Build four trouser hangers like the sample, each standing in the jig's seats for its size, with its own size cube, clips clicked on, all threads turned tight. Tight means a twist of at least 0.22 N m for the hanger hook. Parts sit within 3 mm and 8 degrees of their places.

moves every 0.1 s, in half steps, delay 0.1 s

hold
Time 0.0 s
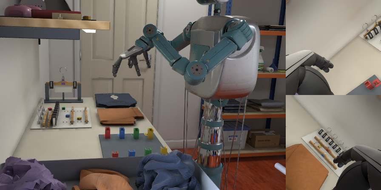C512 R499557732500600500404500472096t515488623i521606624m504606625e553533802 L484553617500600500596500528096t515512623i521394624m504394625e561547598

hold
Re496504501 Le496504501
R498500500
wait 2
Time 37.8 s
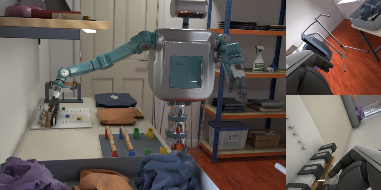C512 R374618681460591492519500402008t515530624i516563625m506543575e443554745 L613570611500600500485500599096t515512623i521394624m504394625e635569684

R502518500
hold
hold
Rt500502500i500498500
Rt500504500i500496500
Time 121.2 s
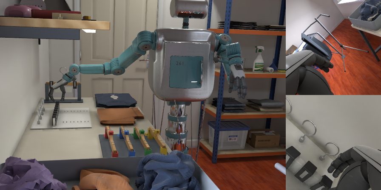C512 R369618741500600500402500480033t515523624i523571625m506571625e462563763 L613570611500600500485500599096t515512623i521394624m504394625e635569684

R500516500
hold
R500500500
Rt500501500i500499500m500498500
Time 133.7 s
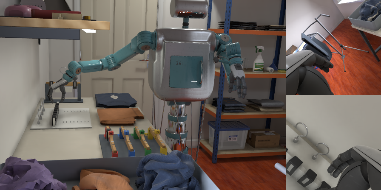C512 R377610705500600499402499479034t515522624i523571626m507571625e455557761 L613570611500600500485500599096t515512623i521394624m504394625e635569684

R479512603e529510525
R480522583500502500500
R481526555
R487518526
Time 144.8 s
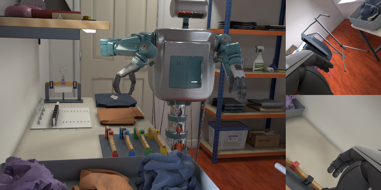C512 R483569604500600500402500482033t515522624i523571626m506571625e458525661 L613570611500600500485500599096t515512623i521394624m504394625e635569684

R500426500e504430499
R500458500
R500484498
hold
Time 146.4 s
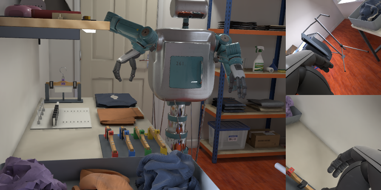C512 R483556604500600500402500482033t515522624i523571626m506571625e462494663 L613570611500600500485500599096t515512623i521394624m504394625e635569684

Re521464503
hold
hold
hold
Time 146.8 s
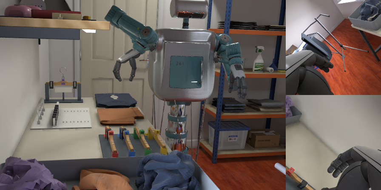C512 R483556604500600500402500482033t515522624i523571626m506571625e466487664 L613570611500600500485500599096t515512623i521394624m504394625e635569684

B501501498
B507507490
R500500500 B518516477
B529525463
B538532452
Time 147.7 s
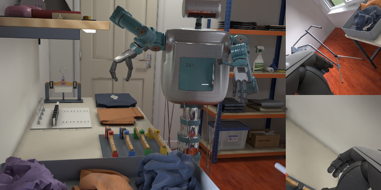C512 R479556602500600500400500501033t515522624i523571626m506571625e473487664 L608570585500600500504500600096t515512623i521394624m504394625e643569652

B532527459
B522519471
B511509485
hold
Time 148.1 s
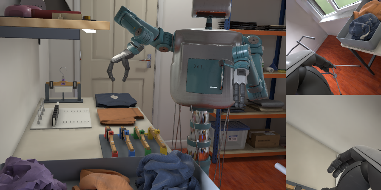C512 R476556601500600500401500514033t515522624i523571626m506571625e478487664 L601570567500600500517500599096t515512623i521394624m504394625e645569629

hold
hold
hold
hold
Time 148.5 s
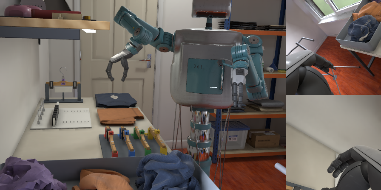C512 R475556602500600500401500515033t515522624i523571626m506571625e477487664 L600570567500600500517500598096t515512623i521394624m504394625e644569628

hold
hold
L500502500
R500498500e500504502 L500508500e496510501
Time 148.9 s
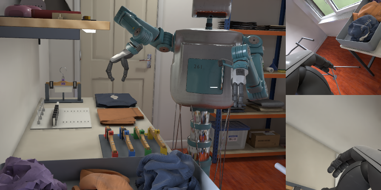C512 R475556602500600500401500515033t515522624i523571626m506571625e478487664 L600570567500600500517500598096t515512623i521394624m504394625e645569628

R500498500e499508504 L500516500e494520501
Re497514504 L500522500e492528499
Re497516504 L500528498e492532499
R500498500e497520506 L500534500e494538499
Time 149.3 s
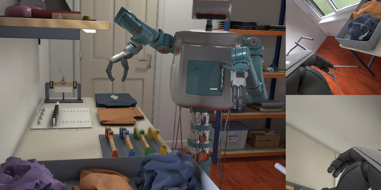C512 R475556602500600500401500515033t515522624i523571626m506571625e477489664 L600573567500600500517500598096t515512623i521394624m504394625e644572628

Re497524506 L500538500e494542497
Re497526506 L500540500e493546495
Re497528504 L500542500e491548495
Re499528504 L500542500e491548495
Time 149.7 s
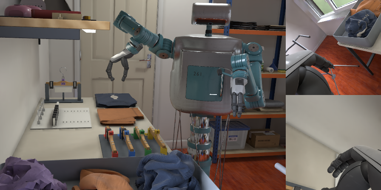C512 R475556602500600500401500515033t515522624i523571626m506571625e477493665 L600581567500600500517500598096t515512623i521394624m504394625e642581628

Re499528504 L500540500e491548495
Re498528502 L500538500e493546493
R500500500e498526502 L500534500e493542495
Re500522500 L500532500e494536497
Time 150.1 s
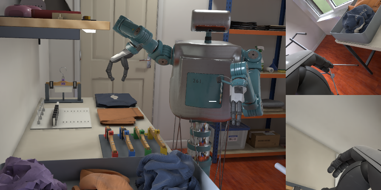C512 R475556602500600500401500515033t515522624i523571626m506571625e476499666 L600590567500600500517500598096t515512623i521394624m504394625e641592627

R500502500e500518500 L500524500e492530497
Re500514500 L500518500e494524499
L500512500e494514499
Le494506501
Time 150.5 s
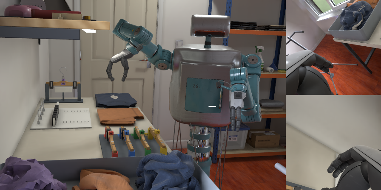C512 R475556602500600500401500515033t515522624i523571626m506571625e476503667 L600595567500600500517500598096t515512623i521394624m504394625e639598627

hold
hold
hold
R475516509500496500500
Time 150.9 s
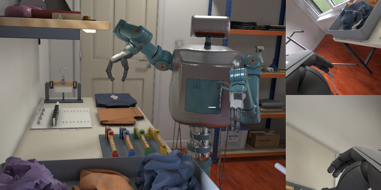C512 R475556602500600500401500515033t515522624i523571626m506571625e476504667 L600596567500600500517500598096t515512623i521394624m504394625e639599627

R446532521500494500500e460538531 L500500500
R419546526500492500500e447558541
R406552524500490500500e445572545
R403552528500490500500e448578553
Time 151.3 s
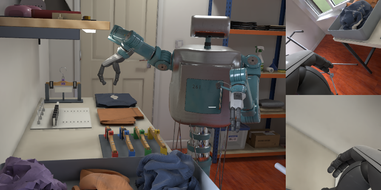C512 R463563606500600500400500510033t515522624i523571626m506571625e469511672 L600595567500600500517500598096t515512623i521394624m504394625e639599627

R402552537500492500500e457572558
R405550542500490500500e464568565
R407550546500490500500e472566562
R408550550498490502500e476570566
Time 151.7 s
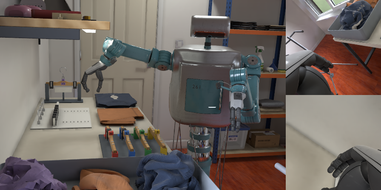C512 R443573613501600500400501503033t515522624i523571626m506571625e460526684 L600595567500600500517500598096t515512623i521394624m504394625e639599627

R410550552498492502500
R412550555500492500500
R415550557500490500500
R417550561500490500500
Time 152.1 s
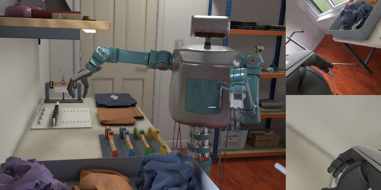C512 R424584624501600500400501496033t515522624i523571626m506571625e457538697 L600595567500600500517500598096t515512623i521394624m504394625e639599627

R419550563498490502500
R421552564498490502500
R422554568500490500500
R424554568500490500500e509532537
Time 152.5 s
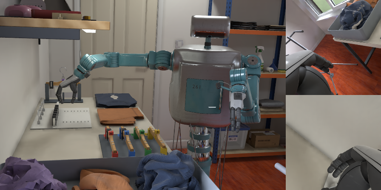C512 R407595638500600500401500489033t515522624i523571626m506571625e457546709 L600596567500600500517500598096t515512623i521394624m504394625e639599627

R428556570500490500500e510534535
R432560569500488502500
R438562568500486502500
R450558555
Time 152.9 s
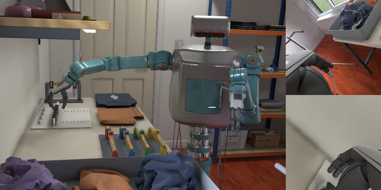C512 R392607652500600501402500480033t515522624i523571626m506571625e459553716 L600595567500600500517500598096t515512623i521394624m504394625e639599627

R462550535e500488498
R480530515e497484492
hold
R500500498
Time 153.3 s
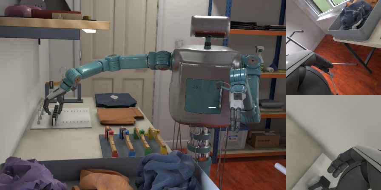C512 R386615659500600500402500478033t515522624i523571626m506571625e459552716 L600596567500600500517500598096t515512623i521394624m504394625e639599627

R500500500
hold
R500508500
R502524500
R502532500e497488490
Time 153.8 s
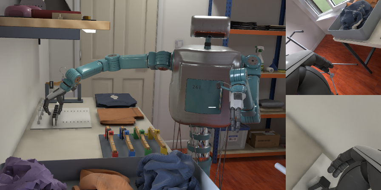C512 R386616659500600500402500478033t515522624i523571626m506571625e459551716 L600595567500600500517500598096t515512623i521394624m504394625e639599627

R500530500498500500500e497486488
R500520500
R500510502
hold
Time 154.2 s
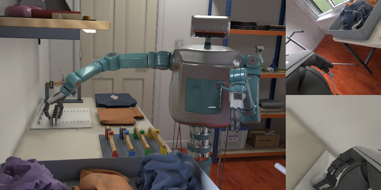C512 R386621659500600500402500478033t515522624i523571626m506571625e458549714 L600595567500600500517500598096t515512623i521394624m504394625e639599627

hold
Rt500505500i500494500m500495500
hold
Rt500505500i500494500m500495500
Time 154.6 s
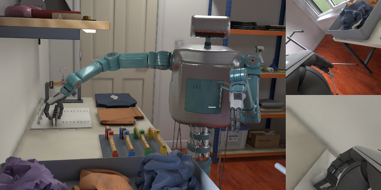C512 R386622659500600500402500478029t515524624i523568626m506569625e458550714 L600596567500600500517500598096t515512623i521394624m504394625e639599627

Rt500504500i500494500m500495500
Rt500504500i500494500m500495500
Rt500504500i500499500m500495500
Rt500504500i500500499m500499500
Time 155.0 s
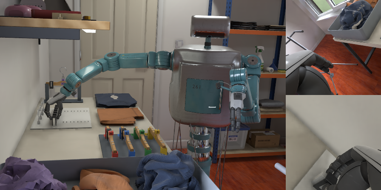C512 R386622659500600499402500478019t515529624i524563626m506564626e458550714 L600596567500600500517500598096t515512623i521394624m504394625e639599627

Rt500501500i500495499m500498499
Rt500505498i499493498m500496498
R500500500t501508497i499491498m500494497
R500482500t501510497
R500452500
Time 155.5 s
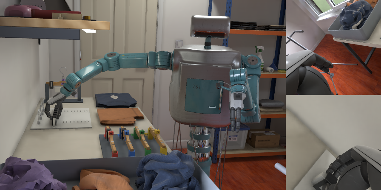C512 R386622659500600500402500478017t515530624i524562626m507562625e458550714 L600596567500600500517500598096t515512623i521394624m504394625e639599627

R501420496
R505398493m499496499
R517398476
R534414451
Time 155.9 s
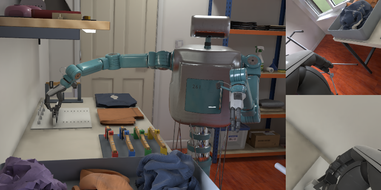C512 R386607658500600499402500478016t515530624i524561626m507562625e459550718 L600596567500600500517500598096t515512623i521394624m504394625e639599627

R553442429
R566470417
R574492412
R575500410
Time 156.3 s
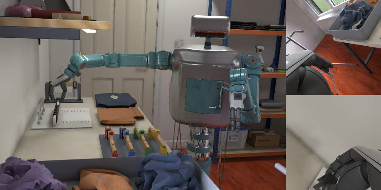C512 R396594645500600499402499478016t515530624i524561626m506562625e458547714 L600596567500600500517500598096t515512623i521394624m504394625e639599627

R578502412
R580500413
R582500415
R584500417
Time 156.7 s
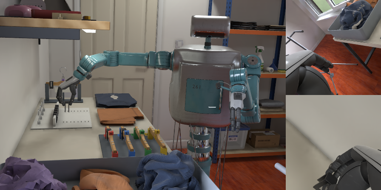C512 R412594627499600500402499478016t515530624i524561626m506562625e457544704 L600596567500600500517500598096t515512623i521394624m504394625e639599627

R587502420502502498500
R589500424
R592500428e511480426
R594500430e515478428
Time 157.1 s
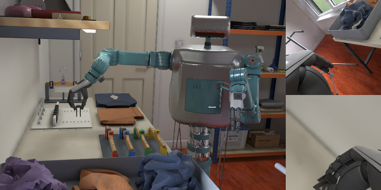C512 R430594610500600500402500479016t515530624i524561626m506562625e457541689 L600596567500600500517500598096t515512623i521394624m504394625e639599627

R596500433
R599502437
R601500441
R602500447e533486427
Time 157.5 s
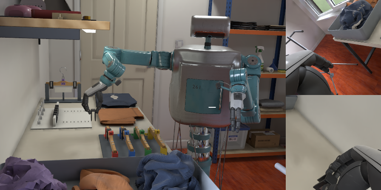C512 R447594598500600500402500479016t515530624i524561626m506562625e461537673 L600596567500600500517500598096t515512623i521394624m504394625e639599627

R605500450
R607500452
R609500456e551488425
R610500460e556482430
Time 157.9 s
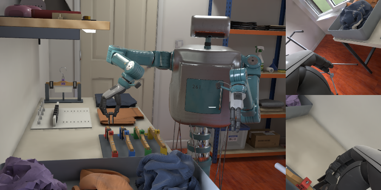C512 R472595585500600500402500479016t515530624i524561626m506562625e469535658 L600596567500600500517500598096t515512623i521394624m504394625e639599627

R610498464
R613500468
R613502472
R613502472
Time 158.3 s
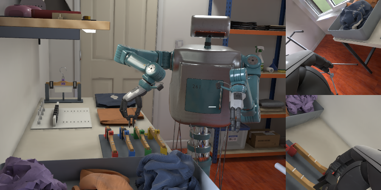C512 R495594577500600500402500479016t515530624i524561626m506562625e481533643 L600595567500600500517500598096t515512623i521394624m504394625e639599627

R612510476e576506446
R611522482e580510450
R589540487e568520461
R553554491
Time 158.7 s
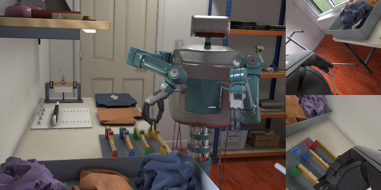C512 R519597572500600500402500479016t515530624i524561626m506562625e497535632 L600596567500600500517500598096t515512623i521394624m504394625e639599627

R522550495
R506526497
R502506500
hold
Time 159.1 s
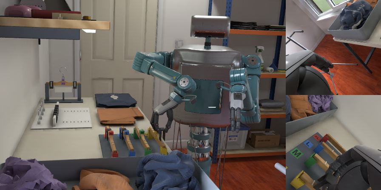C512 R526606571500600500402501479016t515530624i524561626m506562625e503540628 L600596567500600500517500598096t515512623i521394624m504394625e639599627

hold
hold
R498500500496502501500
R498502502494502501500
R498506502
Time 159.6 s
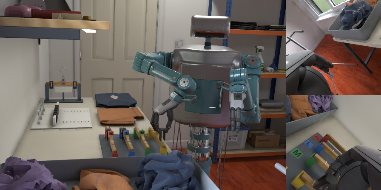C512 R526606571500600499402500480016t515530624i524561626m506562625e502540628 L600596567500600500517500598096t515512623i521394624m504394625e639599627

R498508502
R500510500
R500510500
R500510500
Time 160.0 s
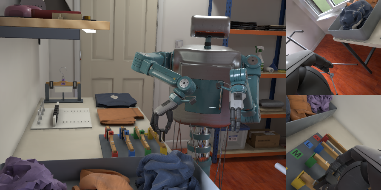C512 R526607571500600498402500480016t515530624i524561626m506562625e502541629 L600596567500600500517500598096t515512623i521394624m504394625e639599627

R500508500
hold
hold
R500500500
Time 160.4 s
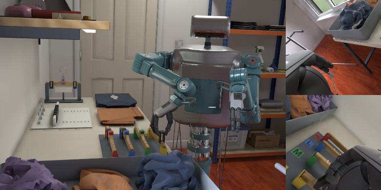C512 R526609571500600498402500480016t515530624i524561626m506562625e502542628 L600596567500600500517500598096t515512623i521394624m504394625e639599627

hold
Rt502511497
R500510500t503520493i498489496m500492497
R500530500t505532487i497483494m500486494
R500542500500500502500t505536483i496480492m499484492
R500544500t505536483i496479492m499483492
R500536500t505536482
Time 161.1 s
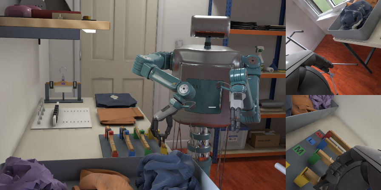C512 R526614571500600498402499480014t515532624i524561626m507561625e503545628 L600596567500600500517500598096t515512623i521394624m504394625e639599627

R500532502e504512499
R500526500i498478491e504508499
R500530500e504512499
R498534500t504535483m498482491
